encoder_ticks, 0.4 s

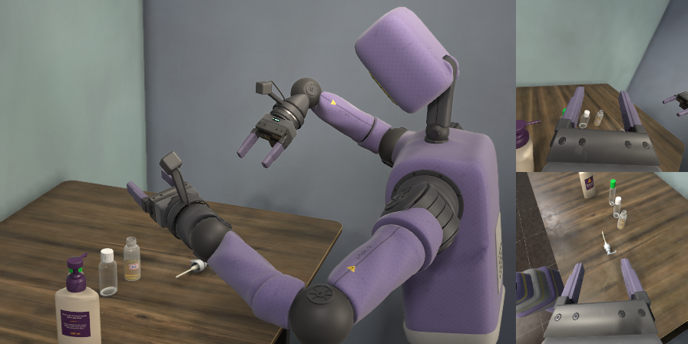R joints 59 58 -23 96 -73 78 -42, 433 -183 211, 35 75 -56, 92 -38 6, 55. L joints 56 69 -44 112 133 2 135, 488 173 276, 81 -55 17, -58 -80 17, 52. Torso joints 244. Camera -72 1326 781, 29 -89 -35, -95 -32 2
2715,2710,1787,3143,1215,2934,1565,55,2681,2834,1544,3319,3558,2069,3587,52,244

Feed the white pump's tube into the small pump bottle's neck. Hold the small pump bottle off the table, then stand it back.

2767,2568,1688,2979,1145,2962,1453,48,2832,2692,1238,3261,3641,2271,3461,52,244
